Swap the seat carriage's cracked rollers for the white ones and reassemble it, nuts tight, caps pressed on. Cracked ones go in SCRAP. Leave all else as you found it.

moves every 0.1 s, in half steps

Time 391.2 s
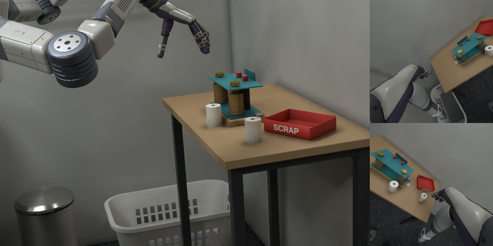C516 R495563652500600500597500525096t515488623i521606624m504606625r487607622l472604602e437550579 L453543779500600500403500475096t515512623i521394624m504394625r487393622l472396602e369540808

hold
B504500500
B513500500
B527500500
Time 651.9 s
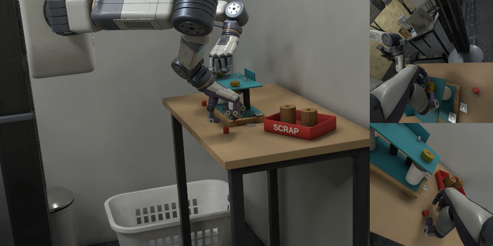C516 R522623681500600500597500523022t516521606i517573608m507543574r490540566l478539559e505532604 L522602745500600499555500583012t517473607i518435608m506455562r490457556l478458551e469539794

L496500499502620499500e556482408
L496500499502620499500
L496500501502612500500
L498500501502596500500e521486452
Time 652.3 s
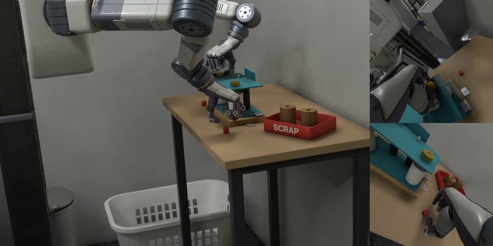C516 R522623681500600500597500523022t516521606i517573608m507543574r490540566l478539559e505532604 L522602745500600498599500512012t518473607i518435608m506455562r490457556l478458551e477537779

L498500501504570499500
L500500502502538499500
L500500502
hold
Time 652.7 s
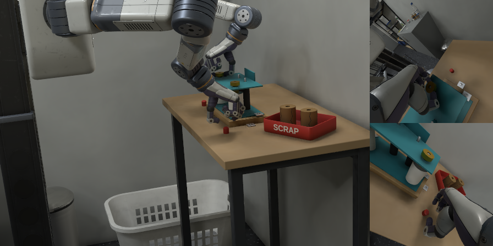C516 R522623681500600500597500523022t516521606i517573608m507543574r490540566l478539559e505532604 L521602745500600499598500480012t518473607i518435608m506455562r490457556l478458551e479535776

hold
L500500500502492499500t500494497i500506497
L500500500502476499500t500499500i500502500
L500500500500440500500t500502500i500499500
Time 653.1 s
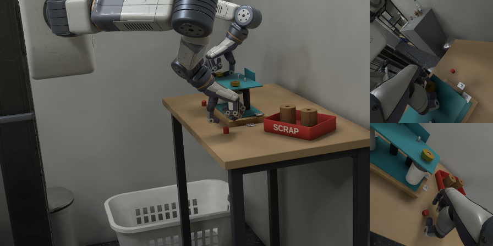C516 R522623681500600500597500523022t516521606i517573608m507543574r490540566l478539559e505532604 L522602745500600500599500489013t518473607i518434608m506455562r490457556l478458551e479535776

L502500500498406500500t500504500i500497500e482514543
L501500502500384500500t500505500i500496499
L503500503500378500500t500503500i500497500e459502579
L501500502500378500500t500501500i500497500m500500501r500501501l500500501
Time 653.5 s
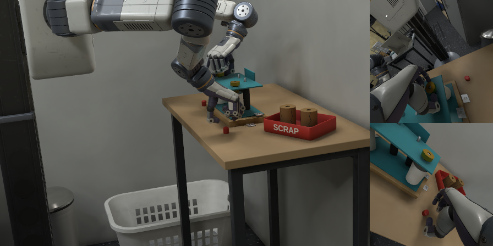C516 R522623681500600500597500523022t516521606i517573608m507543574r490540566l478539559e505532603 L522603745500600500587500550020t518478607i518431608m506455562r490457556l478458551e474538786

L501500502498376500500m500501505r500502504l500502504
L501500502498376500500t499499500i499499500m500502507r500501503l501503504e428498600
L501498504499376498500m500502508r500501506l500501503
L501498504500376498500m500500506l500500502e423472585
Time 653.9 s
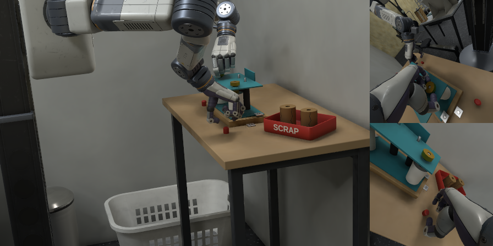C516 R522623681500600500597500523022t516521606i517573608m507543574r490540566l478539559e505532604 L522603746500600501514499599019t517477607i517429608m506457571r490459561l478460555e462537804

L500498502499378498500m500499504
L500498500499394498500r500500502l501500502e446450547
L500498500499412498500t500500499m500500501r500500502e467434525
L500498500499424498500m500500501r500500502l500500502
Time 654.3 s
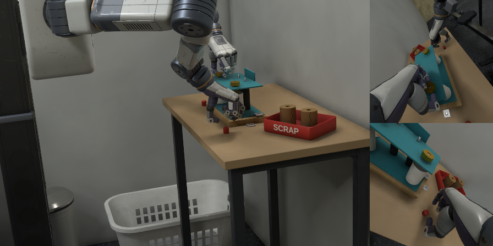C516 R522623681500600500597500523022t516521606i517573608m507543574r490540566l478539559e505532603 L522603746500600501450499586019t517477606i517429608m506456574r490459564l478460557e451528813

L500500500498432500500l500500502
L498500500498438500500r500501501
L498500500500444500500e505454487
L496500499500446500500e498492500
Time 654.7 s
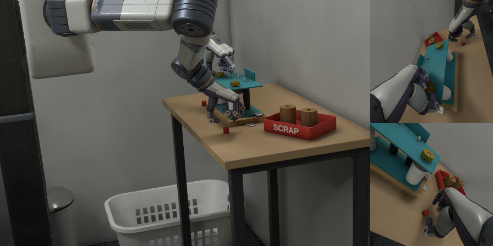C516 R522623681500600500597500523022t516521606i517573608m507543574r490540566l478539559e505532604 L522602746500600501423500564019t517477606i517429608m506456574r490460566l478460559e451516812

L498502500500440502500l501501501e490544516
L500500502500424500500e494568515
L501500504500406500500
L501498502500392498500
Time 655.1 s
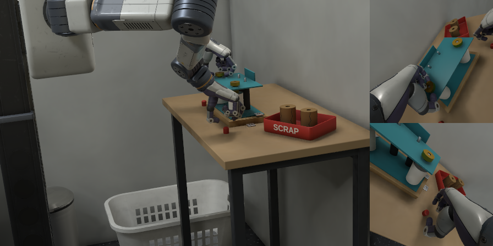C516 R522623681500600500597500523022t516521606i517573608m507543574r490540566l478539559e505532604 L521603747499600500401499514019t517477606i517429608m506456574r490460566l479461560e450525814

L502498500500384498500e553528457
L500498498500378498500
L499500498502376500500e575518425
L498500500502376500500
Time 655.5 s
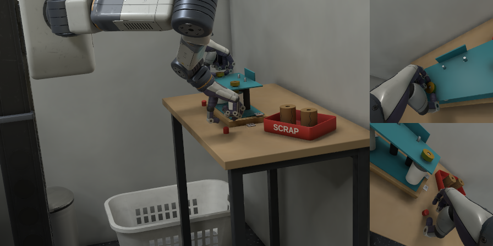C516 R522623681500600500597500523022t516521606i517573608m507543574r490540566l478539559e505532604 L522602747500600499420500440019t517477606i517429608m506456574r490460566l479461560e461531804

L498502500501378502500e567528413
L497502497501376502500e561512412
L497502495501378502500e558478411
Re502498500 L497500495501396502500e545456420
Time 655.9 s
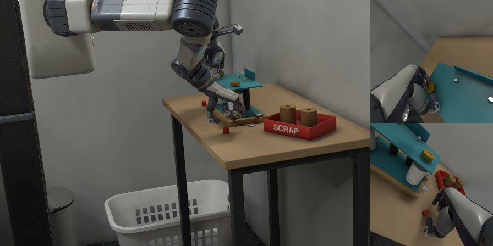C516 R522623681500600500597500523022t516521606i517573608m507543574r490540566l478539559e505532604 L521603746500600500487500401019t517477606i517429608m506456574r490460566l479461560e473533789

L500498498502418500500e530466439
L500498500500450500500
L500498500
L500500500500494502500
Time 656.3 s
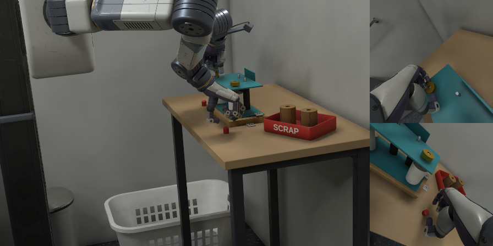C516 R522623681500600500597500523022t516521606i517573608m507543574r490540566l478539559e505532604 L521602746500600500517500401019t517477606i517429608m506456574r490460566l479461560e477529781

hold
hold
hold
L500500500500504500500t501495501i501505500e500490498
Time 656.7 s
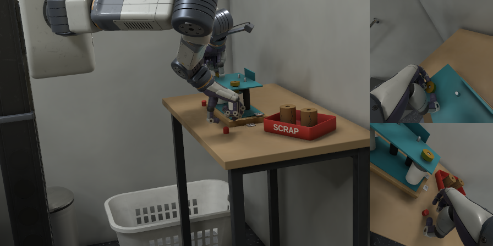C516 R522623681500600500597500523022t516521606i517573608m507543574r490540566l478539559e505532604 L521602746499600500517500401019t517477606i517429608m506456574r490460566l479461560e477529781

L500500502500506500500e501480496
L500500502500512500500t500496500i500505500e498472500
L500500500500518500500t499503500
L500500500500538500500t500496498i501506497m500500499r500500499l500500499e493478511
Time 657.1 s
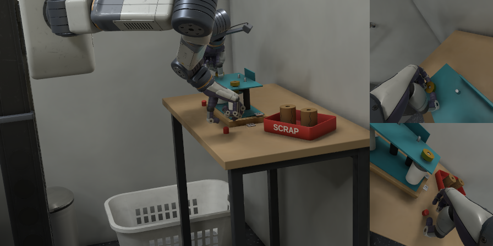C516 R522623681500600500597500523022t516521606i517573608m507543574r490540566l478539559e505532604 L521603746500600500508500400015t517475607i517433608m506456574r490460566l479461560e477525780

L500500502500562500500t501489495i503512493m500500497r500500497l500500497
L500500502498592500500t501488495i502513493l501500497
L501498502498610500500t500493497i501508496m500500497r500500497l501499497
L502498500500622500500t500492498i501509497m500500497r500500497l501499497
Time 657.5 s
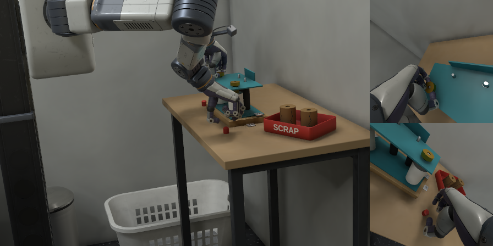C516 R522623681500600500597500523022t516521606i517573608m507543574r490540566l478539559e505532604 L521603746499600500450499414012t517472606i518435607m506456570r490460562l479460556e472520788

L502498500500626500500m500500497e443474579
L502498500500626500500t501492497m500500497r500500497l500500498
L502500500500626500500e431480576
L502500499498624500500t501491496i502511495m500500497r500499497l500500498
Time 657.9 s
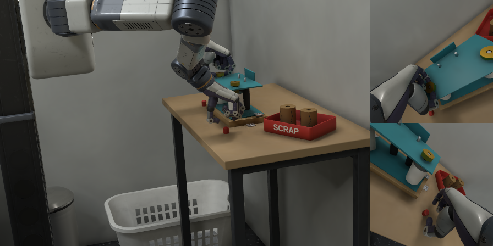C516 R522623681500600500597500523022t516521606i517573608m507543574r490540566l478539559e505532604 L522603747499600501402499479011t518472606i517435608m506456567r490460559l479460553e461516803

L502500499498618500500t500490496i502512495m500500497l500499498e446474545
L502500499498592500500t500488495i502513494m500500497
L500498498499564498500t501487494i503515493m500499498r500499499l500499499
L501498496498542500500t501485493i503516492l500499499
